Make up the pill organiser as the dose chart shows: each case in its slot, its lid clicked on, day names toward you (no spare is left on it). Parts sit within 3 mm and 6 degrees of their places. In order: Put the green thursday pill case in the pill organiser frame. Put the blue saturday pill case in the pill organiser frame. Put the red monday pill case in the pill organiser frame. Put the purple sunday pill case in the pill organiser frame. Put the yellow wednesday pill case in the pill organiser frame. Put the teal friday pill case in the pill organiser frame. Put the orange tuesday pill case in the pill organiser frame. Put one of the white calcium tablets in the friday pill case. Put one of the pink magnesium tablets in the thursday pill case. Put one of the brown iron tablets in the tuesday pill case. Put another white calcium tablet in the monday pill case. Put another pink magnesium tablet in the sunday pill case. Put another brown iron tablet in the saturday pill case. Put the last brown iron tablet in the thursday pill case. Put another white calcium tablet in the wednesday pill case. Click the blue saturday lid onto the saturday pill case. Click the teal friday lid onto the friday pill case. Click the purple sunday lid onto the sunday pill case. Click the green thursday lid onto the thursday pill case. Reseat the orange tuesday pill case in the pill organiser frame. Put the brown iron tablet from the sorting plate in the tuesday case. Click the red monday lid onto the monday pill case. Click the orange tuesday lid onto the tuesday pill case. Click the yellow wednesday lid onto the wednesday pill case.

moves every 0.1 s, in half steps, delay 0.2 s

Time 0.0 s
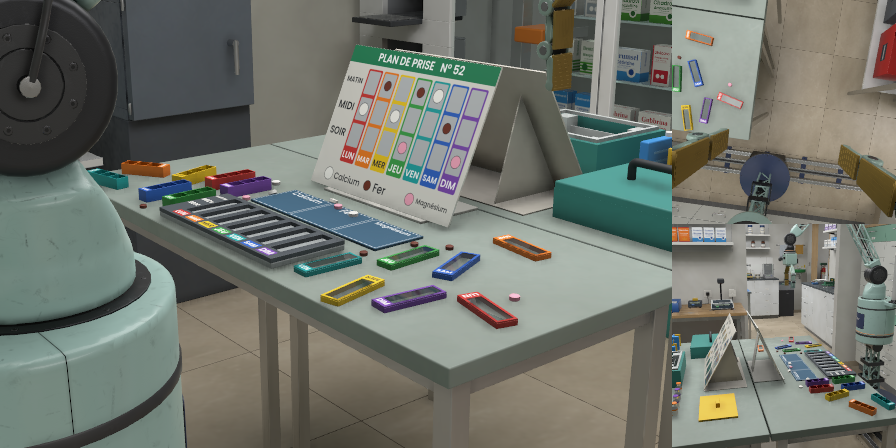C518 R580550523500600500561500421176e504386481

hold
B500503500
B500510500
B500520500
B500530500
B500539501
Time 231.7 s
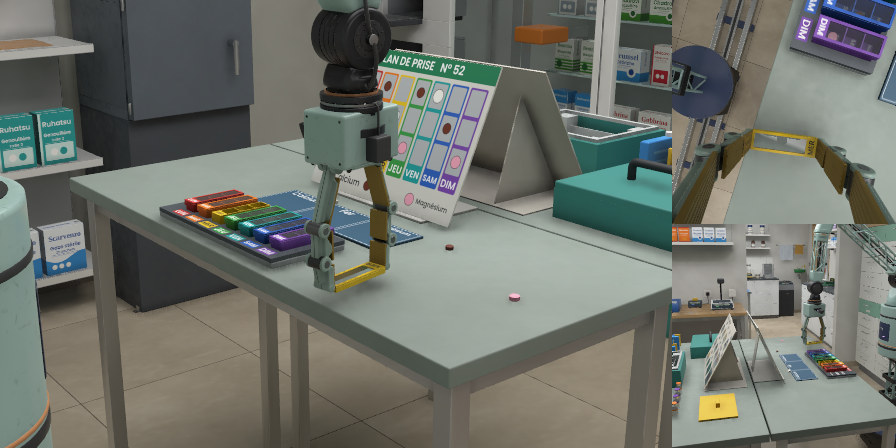C518 R505622600501600501575499566109e482421585

R465492560501566502500
R463496561501566502500
R464500563503566501500
R466502562503566501500
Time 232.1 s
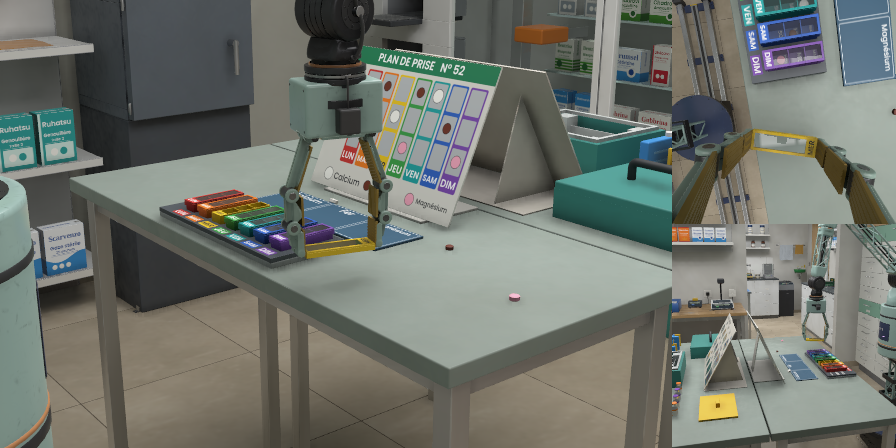C518 R498617611500600499597500523109e473419593

R463500561503566501500
R463500561503564501500
R463502561501564502500
R463500561501566502500
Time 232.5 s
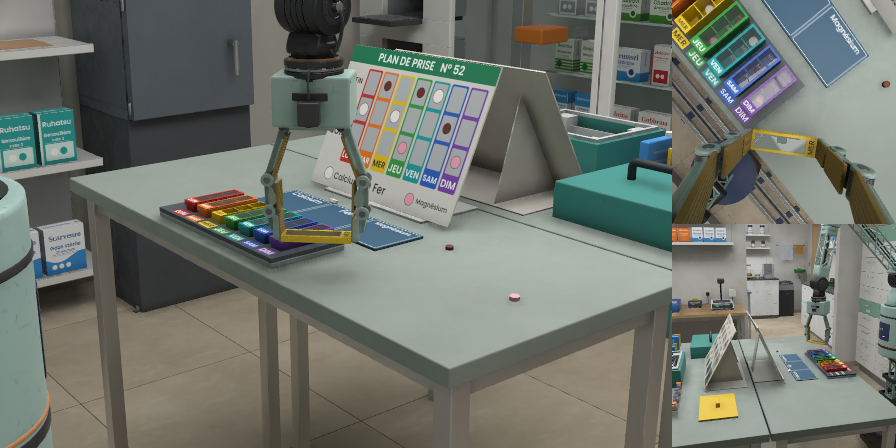C518 R490617625501600499596499473109e465419602

R463500561503568501500
R462500563503568501500
R462502563503568501500
R462500563503568501500
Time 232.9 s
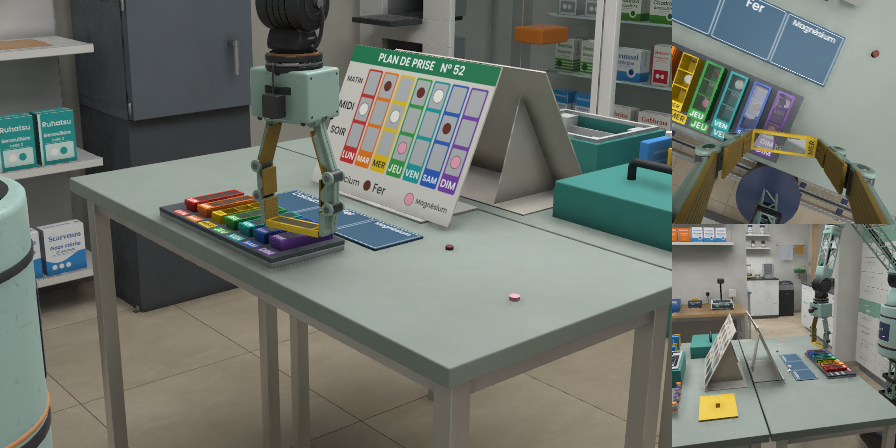C518 R482617638501600499570499429109e457421610

R462500563503568501500
R464500563503568501500
R464500563503568501500
R462500563503568501500
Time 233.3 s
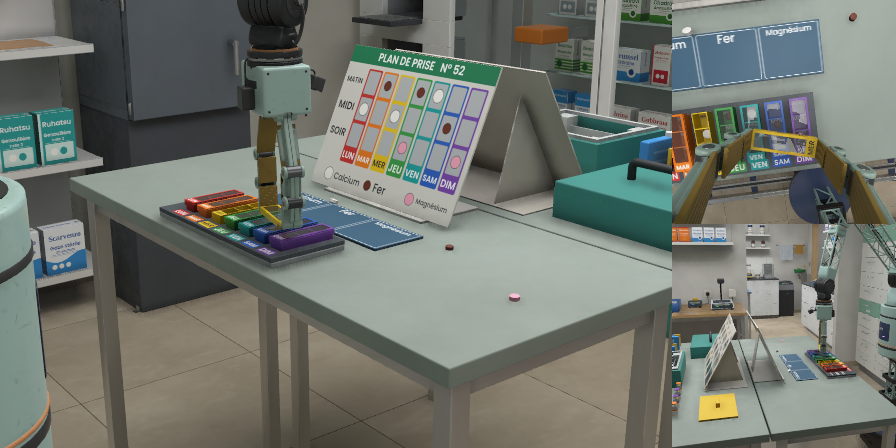C518 R474617652501600499525499403109e449423617

R462500563503568501500
R462500563503568501500
R461500562503568501500
R462502563503568501500
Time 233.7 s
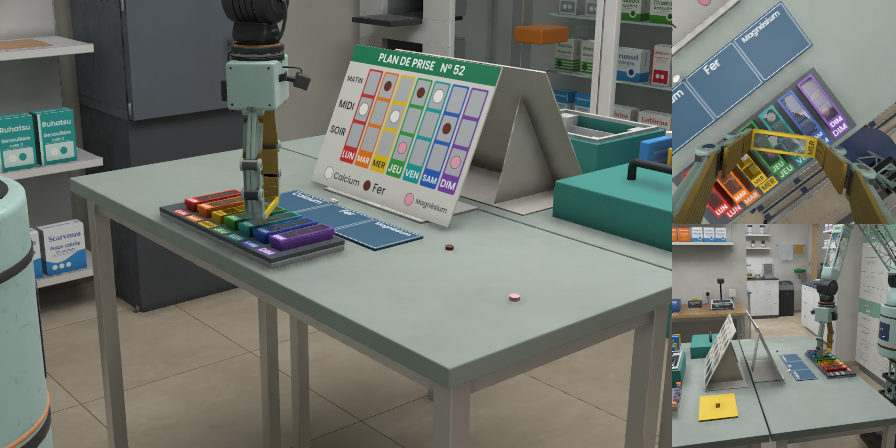C518 R465617666500600499472499404109e442425624

R468506556503562501500
R473510545503550501500
R483514529504536500500
R493512513503520501500
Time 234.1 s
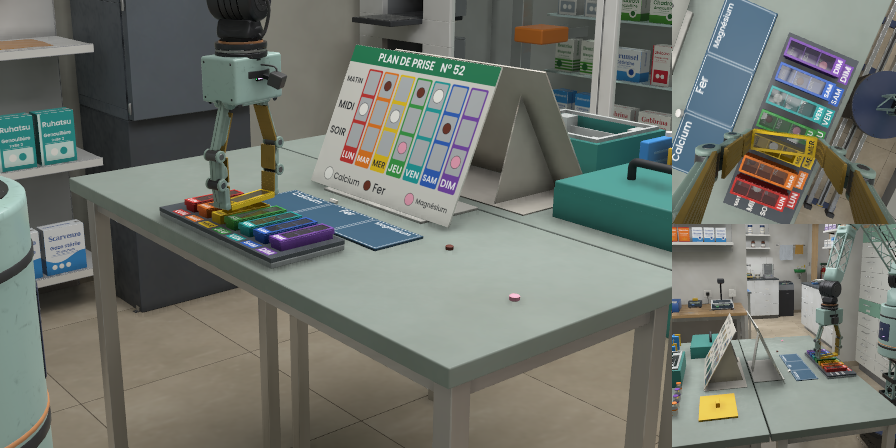C518 R458618678500600499430499428109e435429630

R499506503503508501500
R500502500
hold
R500500500
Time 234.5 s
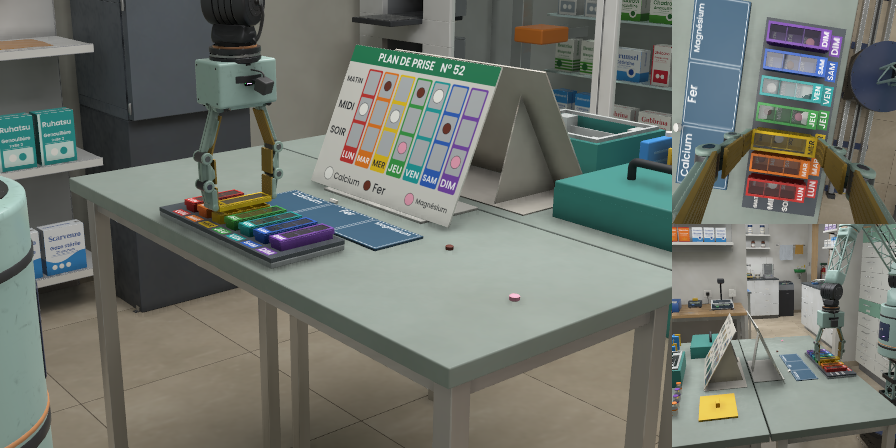C518 R456620681500600500421500439109e435430632

hold
R500502500
R500506500
R500510500
R500510500
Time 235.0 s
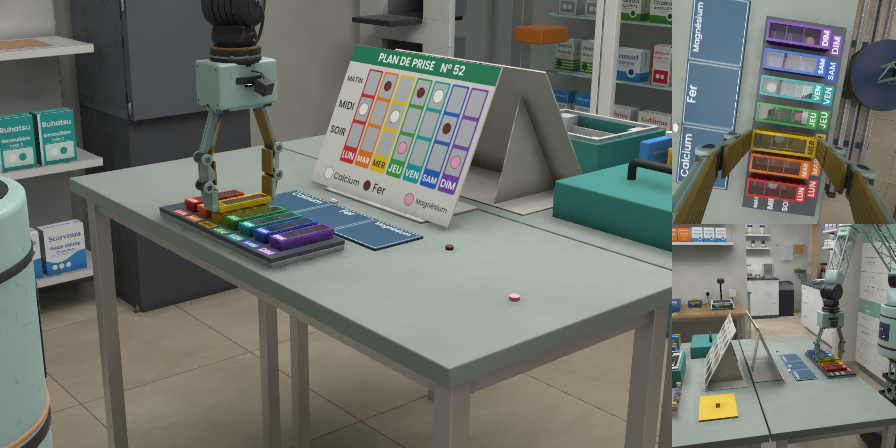C518 R456621681500600500421500439109e435431632

R500510500
R500510500
R500512500
R500516500
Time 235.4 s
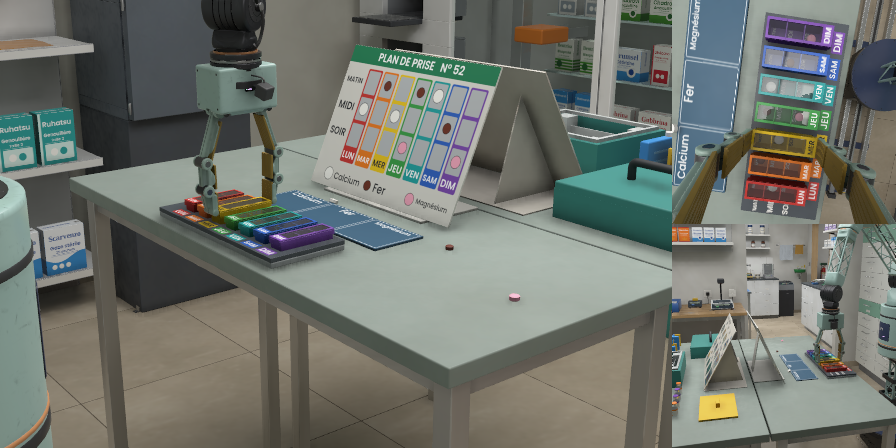C518 R456622681499600500421500439109e436432633

R500514500
R500514500
R500512500
R500508500
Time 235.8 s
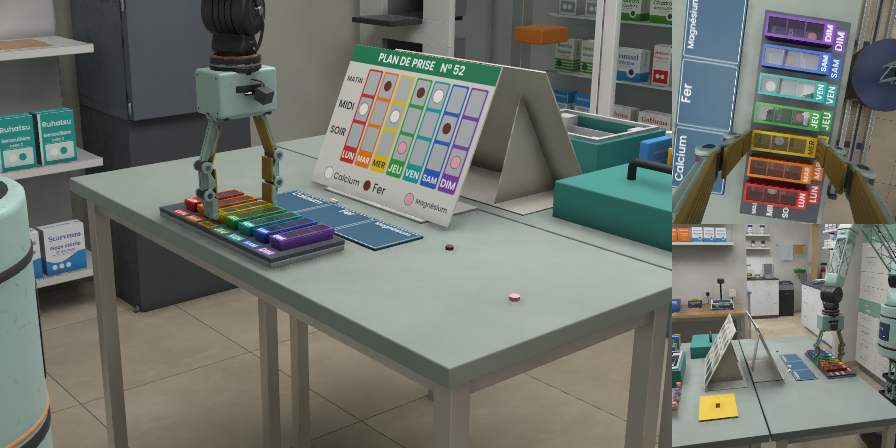C518 R456624681500600500421500438110e436433634

R500502500
hold
hold
R500502500500500500512
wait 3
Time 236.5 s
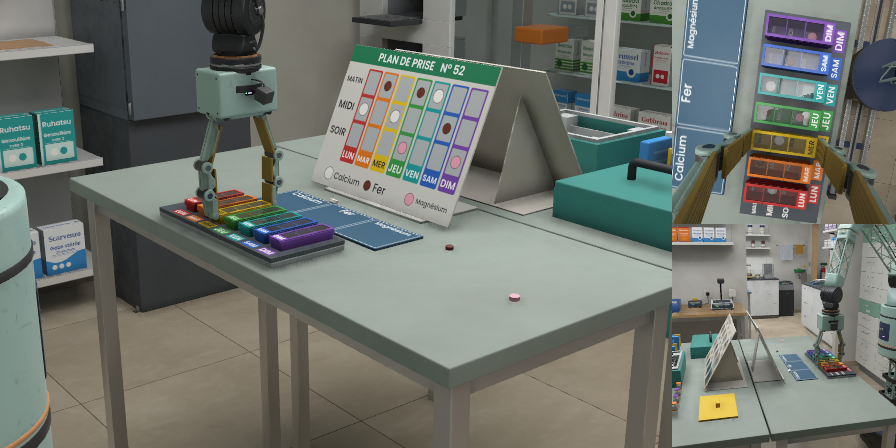C518 R456624681500600500421500438110e436433634

hold
hold
R500492500
R500474500
R499450498
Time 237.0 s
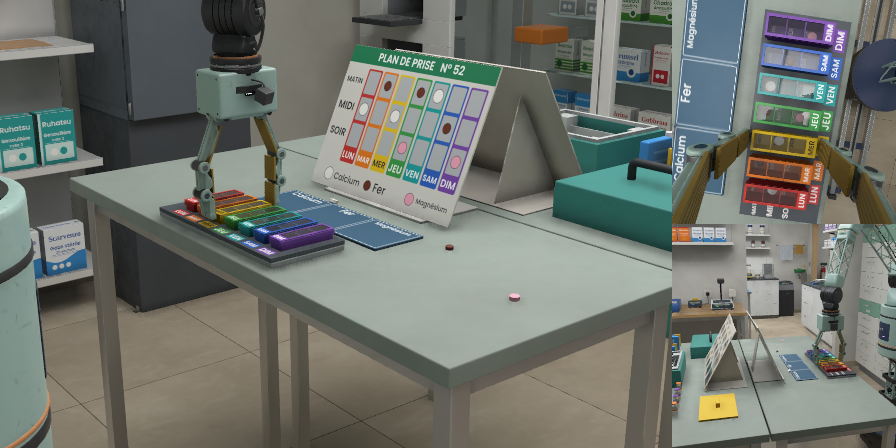C518 R456624681500600500421500438122e436433633

R496426497
R492412493
R482410487
R479418484
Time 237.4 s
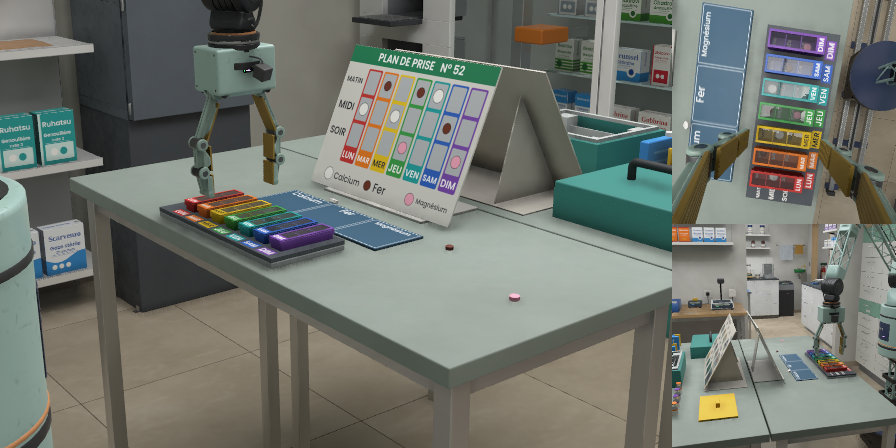C518 R455609680500600501421501439122e432422625

R479432484
R482450487
R489470492
R494484496
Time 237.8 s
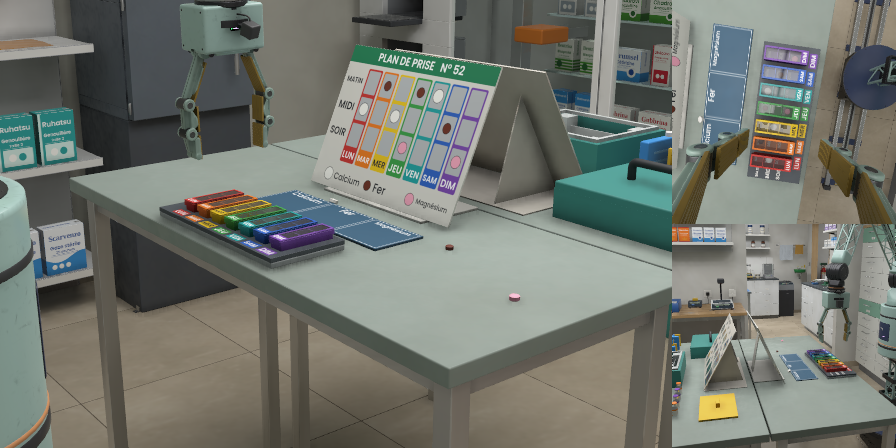C518 R451594677501600501421501438122e426410616

R497494499
hold
hold
hold
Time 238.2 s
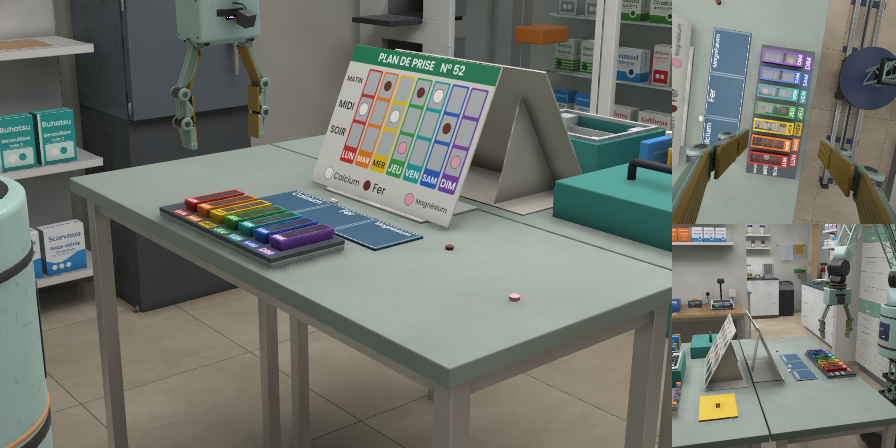C518 R450591676500600500421500438122e425409615

hold
hold
hold
hold
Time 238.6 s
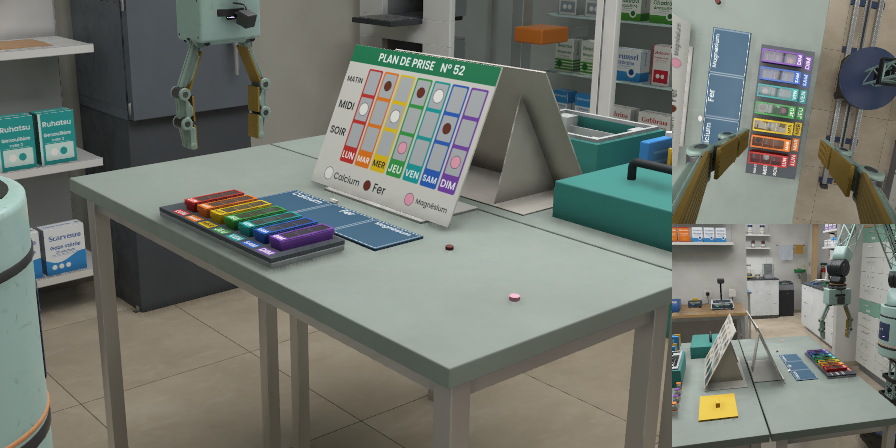C518 R450591676500600500421500438122e426409615

hold
hold
hold
hold
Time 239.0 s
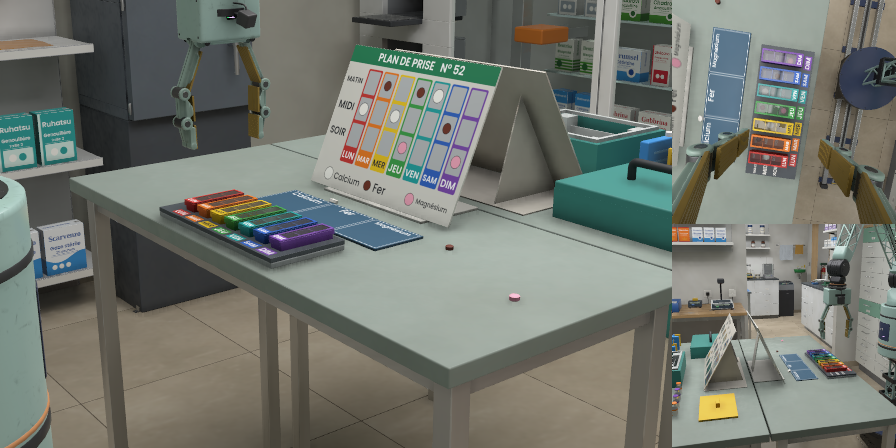C518 R450591676500600500421500438122e426409615

done
